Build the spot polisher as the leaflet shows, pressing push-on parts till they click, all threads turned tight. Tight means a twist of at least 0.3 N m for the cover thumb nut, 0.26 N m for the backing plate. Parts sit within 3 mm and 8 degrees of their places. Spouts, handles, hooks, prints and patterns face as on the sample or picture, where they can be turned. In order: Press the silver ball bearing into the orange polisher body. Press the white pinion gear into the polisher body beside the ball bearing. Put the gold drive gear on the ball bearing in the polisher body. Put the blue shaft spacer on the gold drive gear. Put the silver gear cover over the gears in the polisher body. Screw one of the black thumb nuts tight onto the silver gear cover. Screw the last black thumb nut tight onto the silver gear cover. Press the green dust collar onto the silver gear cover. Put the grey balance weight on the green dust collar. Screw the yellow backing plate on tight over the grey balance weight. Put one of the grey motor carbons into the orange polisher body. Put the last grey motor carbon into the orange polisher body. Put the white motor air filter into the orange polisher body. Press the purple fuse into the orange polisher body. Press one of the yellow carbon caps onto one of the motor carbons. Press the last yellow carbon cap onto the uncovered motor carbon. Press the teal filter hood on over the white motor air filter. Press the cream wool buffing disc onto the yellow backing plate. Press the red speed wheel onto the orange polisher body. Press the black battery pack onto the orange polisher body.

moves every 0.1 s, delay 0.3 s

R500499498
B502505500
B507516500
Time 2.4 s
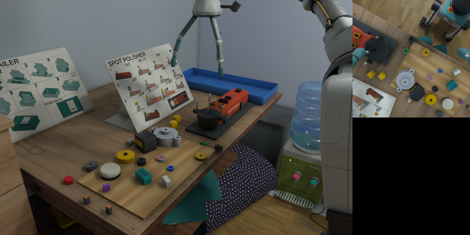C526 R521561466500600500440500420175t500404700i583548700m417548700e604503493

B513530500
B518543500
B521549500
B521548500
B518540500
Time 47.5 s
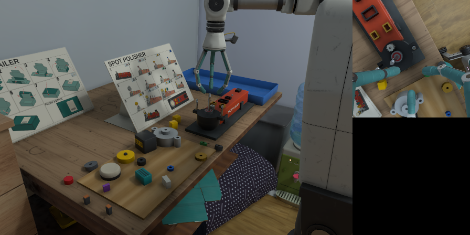C526 R530591488500600501492501400047t500470700i526515699m474515699e619516479

R487536444499498500500
R487537445499498500500
R488540449500498500500e469512505
R490543456500498501500e471511504
R493542469
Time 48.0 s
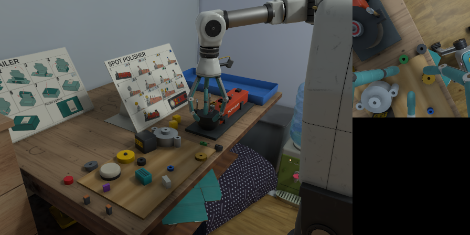C526 R524607464501600500495500400049t500469700i527515699m473516699e610519481

R496537482
R499524492
hold
R500502499500500500500
R500499499
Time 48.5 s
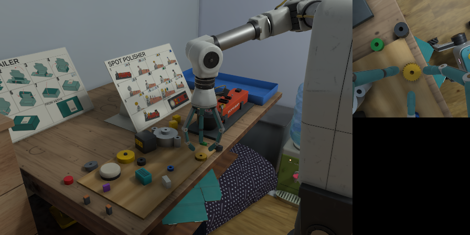C526 R520625449500600500497500400049t500469700i527515699m473516699e597524483

hold
R500500499
R501506499500499500500
R501513499
R501516498
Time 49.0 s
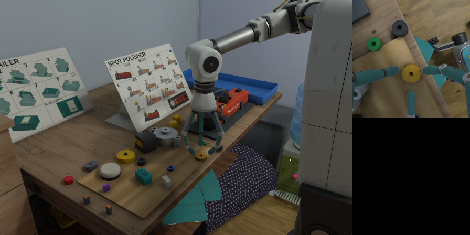C526 R520626449500600500497500400049t500469700i527515699m473516699e596525483

R500515498t500503500i498499500m502499500
R500510498t500505500i496498500m504498500
Rt500505500i496498500m504497500
Rt500505500i496498500m504497500
Rt500505500i496498500m504497500
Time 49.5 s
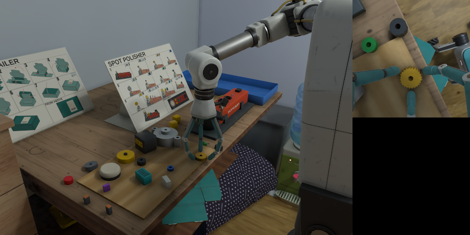C526 R520632449500600500498500400047t500471700i526515699m474515699e595527483

Rt500505500i496498500m504498500
Rt500501500i496497500m504498500
Rt500503499i497497499m504498499
R500498499t500507497i492495497m509495497
R501489500t500511497i488493496m513493496
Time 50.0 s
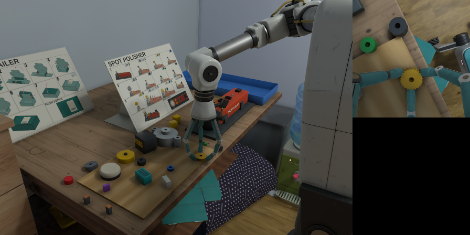C526 R520633449500600500498500400035t500477700i520512700m479512700e595528483

R501477502500499500500m512493496
R502464511500498500500
R505458523500496500500
R507457536500495500500
R510460545500494500500
R511462550500493500500e532486495
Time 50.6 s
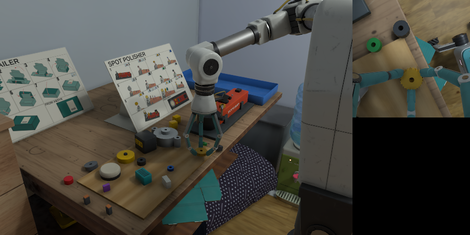C526 R520625451500600500499500400032t500479699i519512699m480512699e600524483

R511464551500492500500e527488494
R511464551501491500500
R511464551501492500500
R511465551501492499500
R510464552500493500500
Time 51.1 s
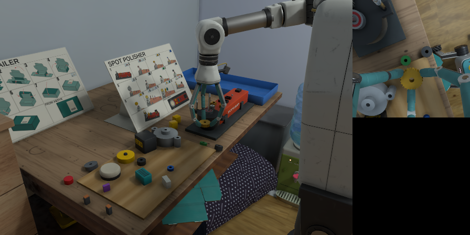C526 R524610470500600499509499400032t500479699i519512699m480512699e611520481

R510467550501493500500
R510472546501495500500
R507489533501496500500
R504504519
R502510507
